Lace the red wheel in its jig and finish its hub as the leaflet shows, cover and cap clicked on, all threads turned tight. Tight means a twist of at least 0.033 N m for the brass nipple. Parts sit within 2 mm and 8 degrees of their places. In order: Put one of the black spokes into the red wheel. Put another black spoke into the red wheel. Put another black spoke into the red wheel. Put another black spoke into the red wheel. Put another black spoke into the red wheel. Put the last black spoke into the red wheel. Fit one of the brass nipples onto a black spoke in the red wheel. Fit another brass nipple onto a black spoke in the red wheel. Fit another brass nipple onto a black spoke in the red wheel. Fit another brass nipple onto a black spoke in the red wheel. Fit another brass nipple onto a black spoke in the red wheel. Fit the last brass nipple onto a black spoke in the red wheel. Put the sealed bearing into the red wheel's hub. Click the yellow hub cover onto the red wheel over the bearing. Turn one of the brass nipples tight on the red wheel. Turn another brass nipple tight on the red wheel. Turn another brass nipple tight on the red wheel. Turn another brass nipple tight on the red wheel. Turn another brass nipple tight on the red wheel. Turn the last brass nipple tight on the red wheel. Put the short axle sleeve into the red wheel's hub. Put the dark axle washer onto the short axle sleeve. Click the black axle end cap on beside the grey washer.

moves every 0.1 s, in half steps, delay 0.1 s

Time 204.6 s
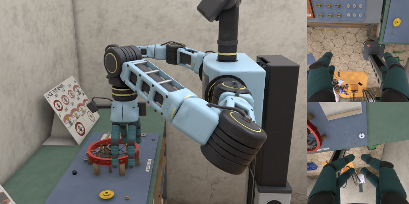C517 R471606635540591490524500597014t519485631i519515631m481515631r481485631e525558629 L484586430500600500507500600112t519566631i519434631m481434631r481566631e538561384

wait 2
Rm500500501r500500501
Rt500492503i500509503m500508503r500492503
Rt500474505i500526505m500526505r500474505
Rt500459502i500542502m500542502r500458502
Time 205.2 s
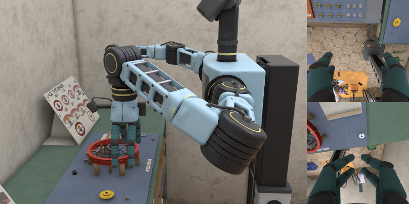C517 R471606635540591490524500597016t519484631i519516631m481516632r481484632e525558629 L484586430500600500507500600112t519566631i519434631m481434631r481566631e538561384

Rt500458498i500543498m500543498r500457498
Rt500472495i500531495m500531495r500469495
hold
hold
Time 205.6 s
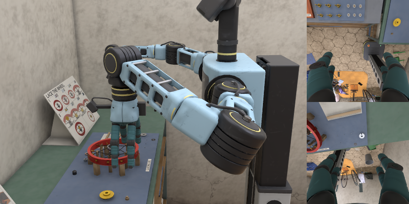C517 R470606635540591490524500597105t519438633i519559633m481559633r481441633e525558629 L484586430500600500507500600112t519566631i519434631m481434631r481566631e538561384

Ri500503499m500503499
R498502496502502501500t500507500i500493500m500493500r500507500
R480514478510506506500t500512500i500488500m500488500r500512500
R459532460523510512500t500512500i500488500m500488500r500512500
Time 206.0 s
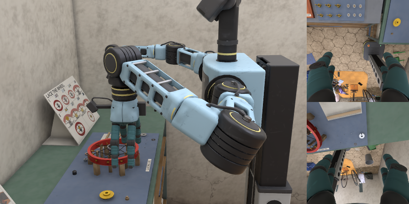C517 R470607635539591491525499597108t519438631i519562631m481562631r481438631e524558628 L484586430500600500507500600112t519566631i519434631m481434631r481566631e538561384

R434550436534516521500t500511500i500489500m500489500r500511500
R416564419540520530500t500512499i500489500m500489500r500511500
R404570408539520536500t500512494i500489496m500489496r500511496
R401574406536520541500t500512487i500489491m500489491r500511491
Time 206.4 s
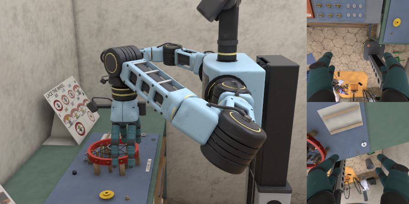C517 R458616625528596506534484592079t519454631i519549631m481548631r481452631e518560624 L484586430500600500507500600112t519566631i519434631m481434631r481566631e538561384

R401576406529516544500t500516483i500486485m500486485r500514485
R402576408524514548500t500513486i500485484m500485484r500515484
R402576408516512550500t500510490i500487487m500487487r500512487
R402576408511510551500t500503496i500491490m500491490r500509490
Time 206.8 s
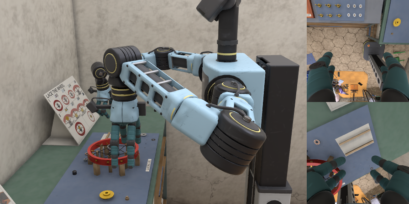C517 R442627611509597521547477585048t519470615i519534619m481534619r481466619e511563618 L484586430500600500507500600112t519566631i519434631m481434631r481566631e538561384

R402576408501506552500t500502497i500497496m500497496r500503496
R406578413494504551500t500502498i500498497m500498497r500502497
R420586427492500542500t500501500i500499500m500499500r500501500
R442590445492500532500t500505498i500491496m500492496r500509496
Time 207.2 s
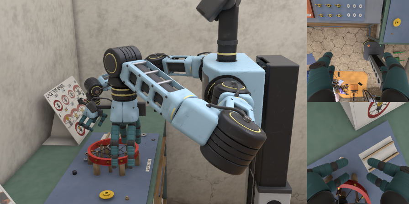C517 R422642594480595524557491582035t519475609i519526610m481526610r481474610e502571607 L484586430500600500507500600112t519566631i519434631m481434631r481566631e538561384

R468580468495498520500t500501500i500499500m500499500r500501500
R487566487t500506497i500492496m500492496r500508496
R498552499t500498500i500503500m500502500r500498500
R501542503500500504500r500498500
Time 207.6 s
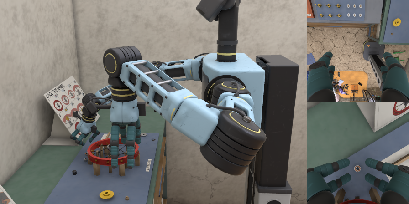C517 R416656589470593521557499582026t519479608i519520608m481521608r481479608e500578602 L484586430500600500507500600112t519566631i519434631m481434631r481566631e538561384

R503526502
Rt500499501i500502501
hold
hold
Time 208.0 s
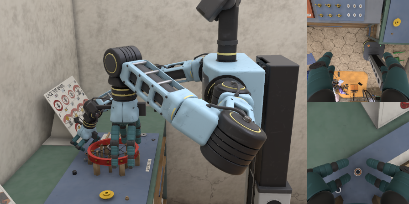C517 R416660589469593521557500582032t519476609i519524609m481523609r481477609e500580601 L484586430500600500507500600112t519566631i519434631m481434631r481566631e538561384

hold
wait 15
R502508501
R503518499
R503524499
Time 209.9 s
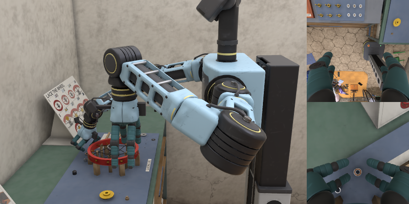C517 R416661589469593521557500582032t519476609i519524609m481524609r481477609e500580600 L484586430500600500507500600112t519566631i519434631m481434631r481566631e538561384

R503524499
R503520499
R502514501
hold
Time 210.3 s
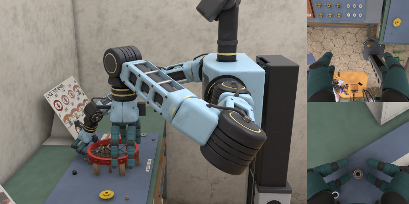C517 R416665589469593521557500582032t519476609i519524609m481524609r481477609e500582599 L484586430500600500507500600112t519566631i519434631m481434631r481566631e538561384

hold
hold
Rt500505500i500495500m500495500r500505500
hold
Rt500505500i500495500
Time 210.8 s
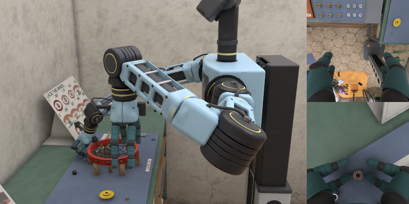C517 R416666589469593521557500582030t519477609i519523609m481523609r481477609e500583599 L484586430500600500507500600112t519566631i519434631m481434631r481566631e538561384

Rt500505500i500495500m500495500r500505500
Rt500505500i500495500m500496500r500505500
Rt500505500i500495500m500496500
Rt500505500i500495500m500496500r500505500
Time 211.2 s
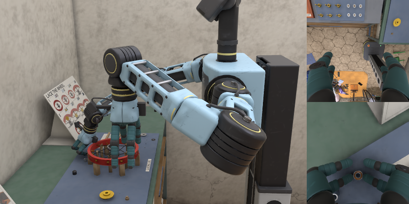C517 R416666589469593521557500582017t519484609i519517609m481517609r481483609e500583599 L484586430500600500507500600112t519566631i519434631m481434631r481566631e538561384

Rt500505500i500495500m500496500r500505500
Rt500505500i500495500m500496501
Rt500505500i500495500m500498501r500505501
Rt500505500i500495500m500501500r500499500
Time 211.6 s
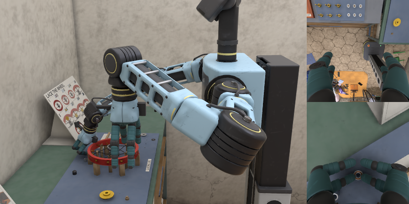C517 R416665589469593521557500582006t519490609i519512609m481514609r481487609e500583599 L484586430500600500507500600112t519566631i519434631m481434631r481566631e538561384

Rt500505500i500495500m500500499r500500499
Rt500500499i500499500m500498499r500502499
Rt500501498i500498498m500496498r500505498
Rt500500498r500504498
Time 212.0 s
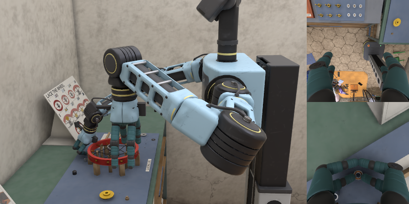C517 R416665589469593521557500582000t519494609i519508610m481514609r481487609e500583598 L484586430500600500507500600112t519566631i519434631m481434631r481566631e538561384

Rt500502499m500495498r500505498
Rt500501500i500499499m500496498r500504498
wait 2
R503490502
R503476502
R502448501
R506424499e505456526
